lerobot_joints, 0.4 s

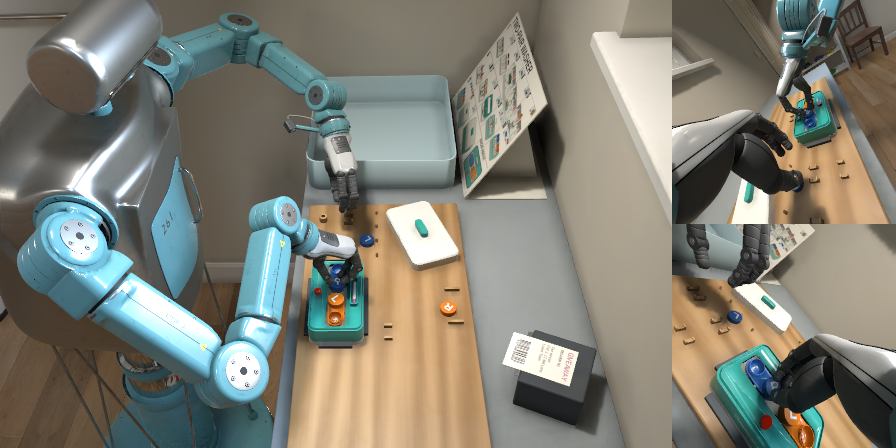R joints 52 16 -70 116 17 -95 62, 422 8 89, 0 0 -100, 96 27 0, 8, tips 13 33 124, 23 56 123, 6 57 123. L joints 64 68 -73 115 104 -39 -33, 425 187 130, 0 -24 -97, -43 88 -22, 33, tips 15 -23 125, 24 -71 125, 6 -71 125. Torso joints 307. Base. Camera 513 -891 1067, -7 73 -68, 100 5 -5
{"right_j1.pos": 52.0, "right_j2.pos": 16.2, "right_j3.pos": -69.9, "right_j4.pos": 116.3, "right_j5.pos": 17.0, "right_j6.pos": -94.8, "right_j7.pos": 61.6, "right_grip.pos": 8, "right_thumb_x.pos": 13.1, "right_thumb_y.pos": 33.3, "right_thumb_z.pos": 123.7, "right_index_x.pos": 22.6, "right_index_y.pos": 55.9, "right_index_z.pos": 123.0, "right_middle_x.pos": 6.0, "right_middle_y.pos": 56.7, "right_middle_z.pos": 123.2, "left_j1.pos": 64.0, "left_j2.pos": 68.3, "left_j3.pos": -72.9, "left_j4.pos": 114.9, "left_j5.pos": 103.8, "left_j6.pos": -39.2, "left_j7.pos": -33.0, "left_grip.pos": 34, "left_thumb_x.pos": 15.2, "left_thumb_y.pos": -23.0, "left_thumb_z.pos": 124.5, "left_index_x.pos": 23.6, "left_index_y.pos": -70.6, "left_index_z.pos": 125.4, "left_middle_x.pos": 6.4, "left_middle_y.pos": -71.1, "left_middle_z.pos": 125.3, "t1.pos": 307.4, "forward.pos": 0.0, "left.pos": 0.0, "turn_left.pos": 0.0}

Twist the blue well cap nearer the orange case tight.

{"right_j1.pos": 53.7, "right_j2.pos": 18.8, "right_j3.pos": -69.9, "right_j4.pos": 117.6, "right_j5.pos": 21.8, "right_j6.pos": -90.1, "right_j7.pos": 55.6, "right_grip.pos": 14, "right_thumb_x.pos": 15.3, "right_thumb_y.pos": 32.0, "right_thumb_z.pos": 124.2, "right_index_x.pos": 23.9, "right_index_y.pos": 60.6, "right_index_z.pos": 125.7, "right_middle_x.pos": 6.1, "right_middle_y.pos": 60.7, "right_middle_z.pos": 125.5, "left_j1.pos": 64.1, "left_j2.pos": 68.3, "left_j3.pos": -72.9, "left_j4.pos": 115.0, "left_j5.pos": 103.8, "left_j6.pos": -39.2, "left_j7.pos": -32.9, "left_grip.pos": 35, "left_thumb_x.pos": 15.3, "left_thumb_y.pos": -22.6, "left_thumb_z.pos": 124.6, "left_index_x.pos": 23.7, "left_index_y.pos": -70.7, "left_index_z.pos": 125.7, "left_middle_x.pos": 6.5, "left_middle_y.pos": -70.8, "left_middle_z.pos": 125.6, "t1.pos": 307.5, "forward.pos": 0.0, "left.pos": -0.1, "turn_left.pos": 0.0}
